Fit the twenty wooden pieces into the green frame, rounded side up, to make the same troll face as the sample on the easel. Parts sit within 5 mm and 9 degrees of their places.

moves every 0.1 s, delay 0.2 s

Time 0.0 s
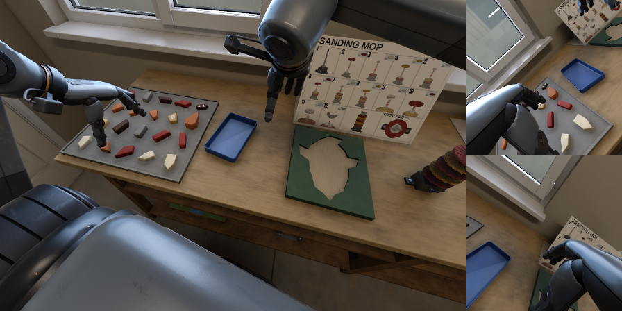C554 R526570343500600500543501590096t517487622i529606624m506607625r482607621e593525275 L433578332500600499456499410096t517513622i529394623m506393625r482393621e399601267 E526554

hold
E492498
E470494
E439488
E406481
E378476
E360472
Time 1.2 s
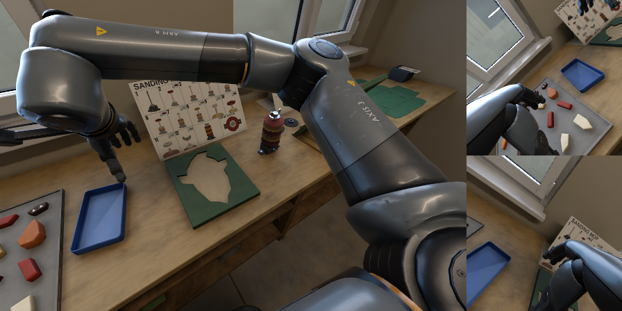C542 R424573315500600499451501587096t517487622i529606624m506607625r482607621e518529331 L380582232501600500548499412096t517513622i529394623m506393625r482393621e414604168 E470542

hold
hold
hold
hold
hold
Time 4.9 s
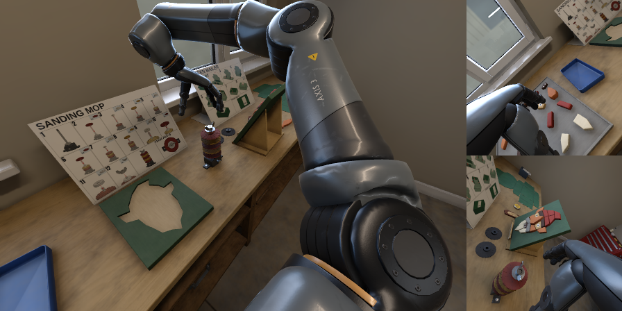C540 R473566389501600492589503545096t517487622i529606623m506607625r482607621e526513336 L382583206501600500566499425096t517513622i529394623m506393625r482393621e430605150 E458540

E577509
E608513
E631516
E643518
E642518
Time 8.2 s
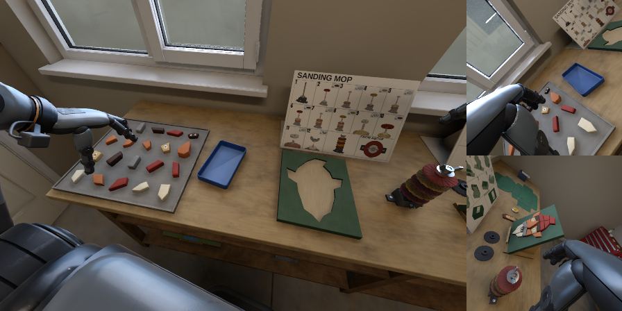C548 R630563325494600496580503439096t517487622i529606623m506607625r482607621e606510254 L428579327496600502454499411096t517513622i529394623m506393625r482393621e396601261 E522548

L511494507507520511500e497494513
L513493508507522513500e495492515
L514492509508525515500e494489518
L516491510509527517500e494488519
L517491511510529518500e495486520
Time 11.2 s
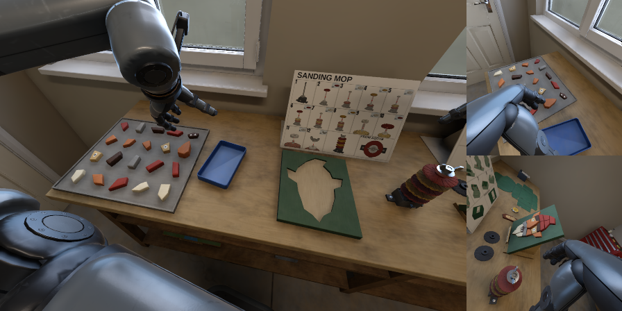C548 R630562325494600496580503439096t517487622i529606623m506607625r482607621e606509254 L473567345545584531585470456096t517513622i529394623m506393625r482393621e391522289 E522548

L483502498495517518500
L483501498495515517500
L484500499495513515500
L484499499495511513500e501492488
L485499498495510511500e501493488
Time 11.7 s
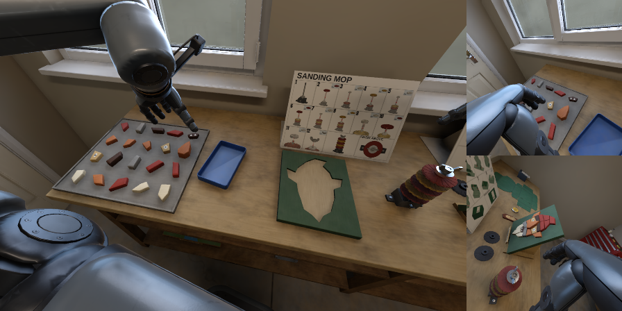C548 R630563325494600496580503439096t517487622i529606623m506607625r482607621e606510254 L463569344521597512573493432096t517513622i529394623m506393625r482393621e392514280 E522548

L487499498496508509500e501494489
L489499499497507507500
L490499499497506506500
L492498499497504505500
L495499499498503504500
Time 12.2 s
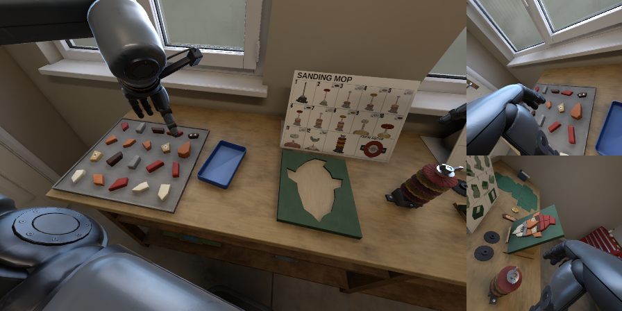C548 R630563325494600496580503439096t517487622i529606623m506607625r482607621e606510254 L456569343505600502561499421096t517513622i529394623m506393625r482393621e393510274 E522548

L497500499
hold
L500499500
hold
hold
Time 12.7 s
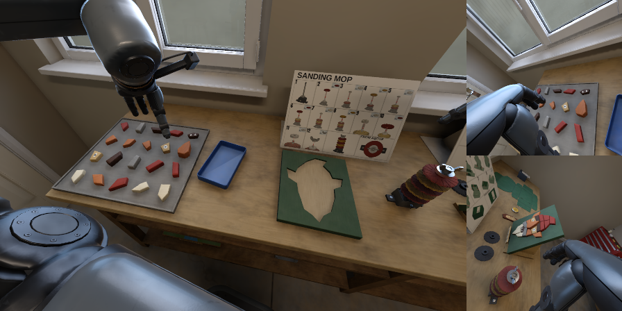C548 R630563325494600496580503439096t517487622i529606623m506607625r482607621e606510254 L453568342500600500558500418096t517513622i529394623m506393625r482393621e393509273 E522548

hold
Lm500505500r500501500
Lm500529496r502518501
Lm500553478r504547491
Li500501500m500554461r505563462
Lm500534456r503547446
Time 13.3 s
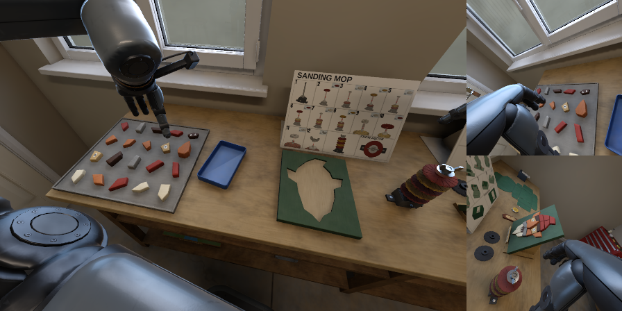C548 R630563325494600496580503439096t517487622i529606623m506607625r482607621e606510254 L453568342500600500558500418094t517513622i529394623m506411623r483403622e393509273 E522548

hold
Lm500503487
Lm500501496
Lr500500498
L504501499500500498500m500500499
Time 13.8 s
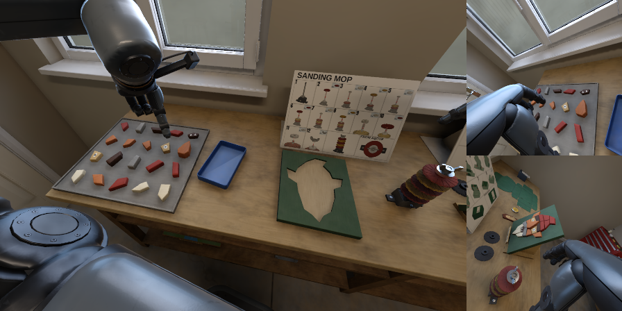C548 R630563325494600496580503439096t517487622i529606623m506607625r482607621e606510254 L453568342500600500558500418071t517513622i529395624m506456576r487460568e393509273 E522548

L517505498499500491500e499502504
L534508495496499481500e499503508
L551508491493497470500e499506512
L567503487490493461500e498508515
L577493484486489453500e498511517
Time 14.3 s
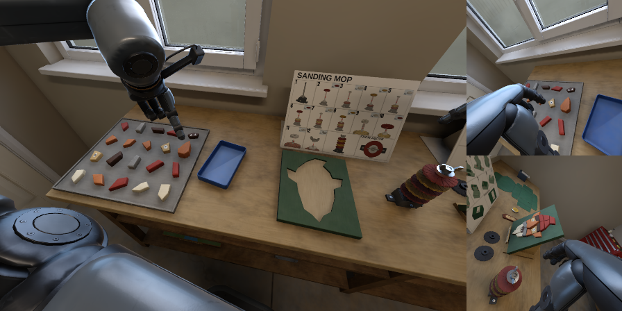C548 R630563325494600496580503439096t517487622i529606623m506607625r482607621e606510254 L468571340527596495557480420071t517513622i529395623m506456575r487460567e393511277 E522548

L579478485480483447500e497514517
L575462491474478444500e497516517
L563450500469474444500e497518516
L547444512466471447500e496520514
L530444523464472451500e496520513
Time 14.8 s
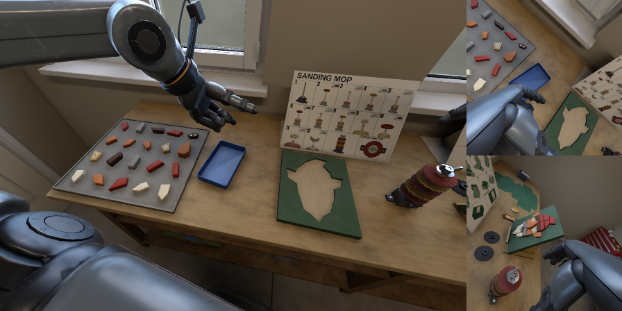C548 R630563325494600496580503439096t517487622i529606623m506607625r482607621e606510254 L509555334595530494525411461071t517513622i529395623m506456575r487460567e392519286 E522548

L515451530465474457500e496520511
L504462532470478465500e497518509
L497474528476483474500e497515506
L495484520484488483500e498510504
L497493509493494492500
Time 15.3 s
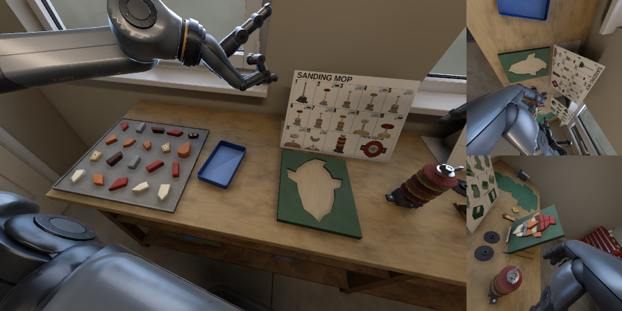C548 R630563325494600496580503439096t517487622i529606623m506607625r482607621e606510254 L516529350587471539462409515071t517513622i529395623m506456575r487460567e390527291 E522548

hold
L500500500500500499500
hold
hold
L500499501499499499500
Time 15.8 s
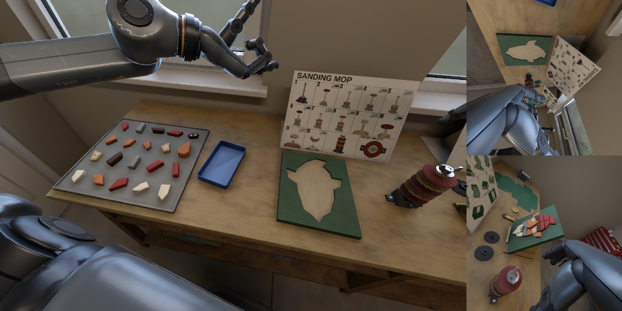C548 R630563325494600496580503439096t517487622i529606623m506607625r482607621e606510254 L515528353582467546455413519071t517513622i529395623m506456575r487460567e390529291 E522548

L498496506495497496500
L494491514489493489500
L488487525481487481500
L479486537473482475500
L469490548466478469500
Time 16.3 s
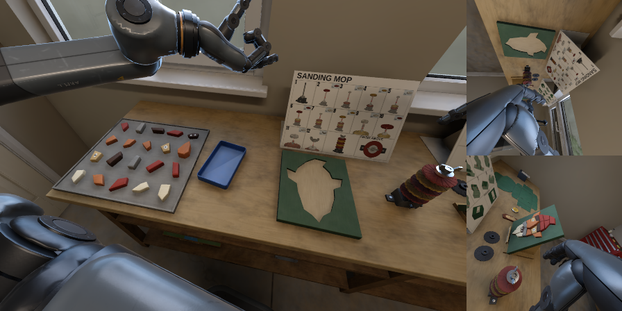C548 R630563325493600496580503439096t517487622i529606623m506607625r482607621e606510254 L512524360571464561439425526071t517513622i529395623m506456575r487460567e389532292 E522548

L457501555459473464500
L445516559454469460500e495520498
L435535558450466458500e493527497
L429556550447464457500
L427571536447462458500
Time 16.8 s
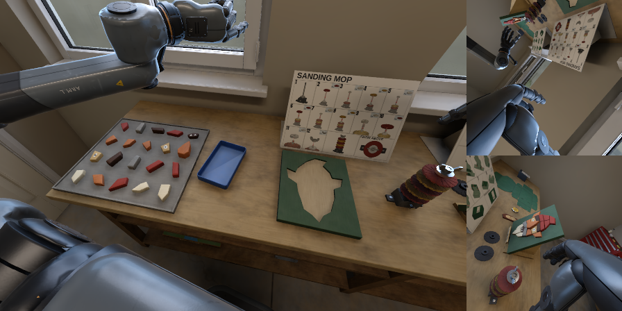C548 R630563325493600496580503439096t517487622i529606623m506607625r482607621e606510254 L485531391511504599401503511071t517513622i529395623m506456575r487460567e387542292 E522548

L430581519448461461500
L437586501450462465500
L448583486454464470500
L459574476459467475500
L469560471465472481500e497512490
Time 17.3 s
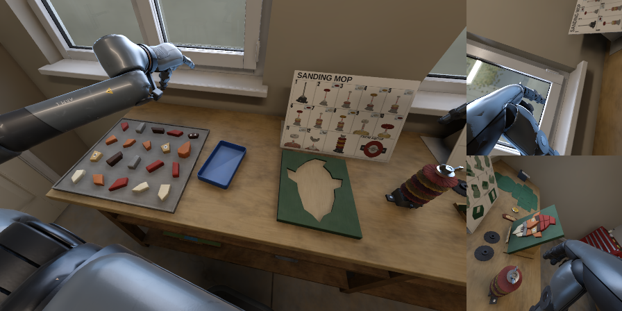C548 R630563325493600496580503439096t517487622i529606623m506607625r482607621e606510254 L449577396486587548443532425071t517513622i529395623m506456575r487460567e384556287 E522548

L478546472472478486500
L486531478480485491500
L493517487488491496500
L498506495495496499500
hold
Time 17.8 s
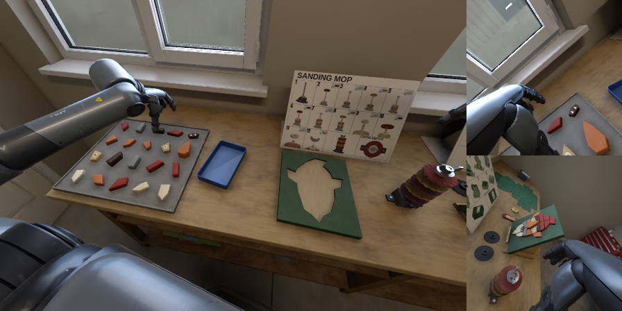C548 R630563325494600496580503439096t517487622i529606623m506607625r482607621e606510254 L439599381500600501480501402071t517513622i529395623m506456575r487460567e382562282 E522548

hold
hold
R503494496 L496500500500502500500t500497501i499508502
R506486491500499501500 L490502501500504500500t500492502i499513502
R512475483500499502500 L478506502500508500500t500488502i499516499
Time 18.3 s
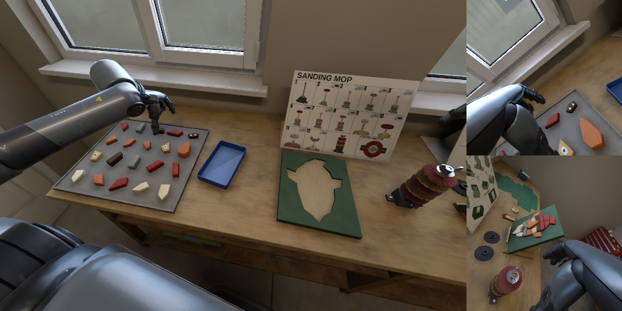C548 R631562324494600496580503439096t517487622i529606623m506607625r482607621e606509253 L438600381500600500480500402070t517513622i529396624m506456575r487460567e382562282 E522548

R517466476500498502500 L466508502500513500500t500490501i499512495
R522462470500498502500 L457510501500516500500t500490498i499510489
R524461467500498503500 L454511500500516501500t500490493i499511486
R526464467500498503500 L453512497500516501500t500489488i499509489
R526470469501498503500e502492476 L452512493500517501500t500488486i500503494
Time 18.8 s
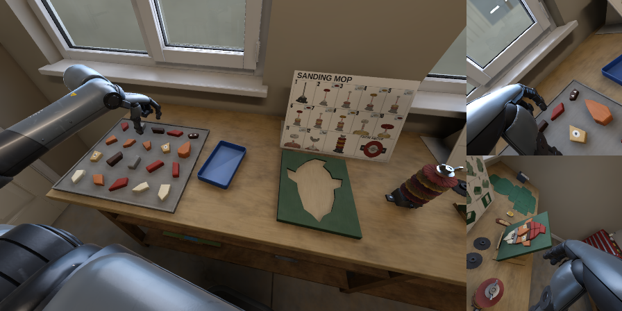C548 R640544311489599496581507442096t517487622i529606623m506607625r482607621e610505241 L420605382500600500458500409042t517496622i527419615m506456575r487460567e381567276 E522548

R526476470500498503500e501493479 L450513488500518501500t500492494i500500499
R526480471500497503500e502496482 L448514484499518501500t500491499i499509497m500500498r500500498
R526485473500497503500 L447514480499518501500t500499497i500501500m500499500r500499500
R527491474500498503500 L447515476500519501500t500498498i500504499m500500499
R527497475500498503500 L448516472499520501500t501492495i500506498m500500498r500500498
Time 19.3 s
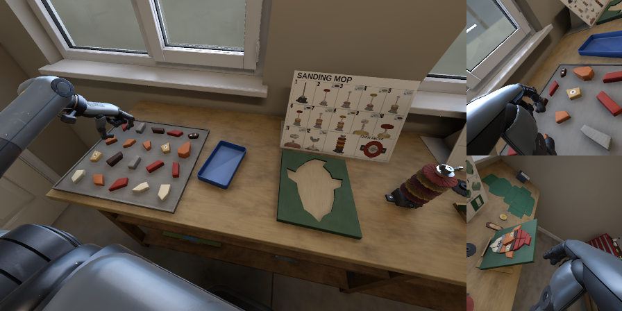C548 R654531295483599497584512447096t517487622i529606623m506607625r482607621e611502229 L392612375500600499430499428023t517482611i526428608m506456574r487460566e381571272 E522548

R527502476501498503500 L450516468499520501500t500501498i500498500m500500501r500500501
R527508478501498503500 L453517466499520501500
R528512479500498503500 L458520465499520501500m500500502e500495505
R525515482500498502500 L468521471499517501500i500497501
R521516486500498502500 L478522479499512501500
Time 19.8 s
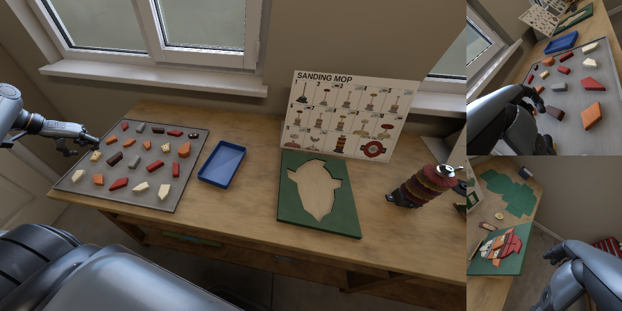C548 R669533282477597497585518450096t517487622i529606623m506607625r482607621e614506223 L366621357501600499409501459025t517482607i527425608m506456575r487459567e382572273 E522548

R515514490 L488517489499506501500
R509509494 L495510496499502501500
R504504497
hold
L500500500500500501500
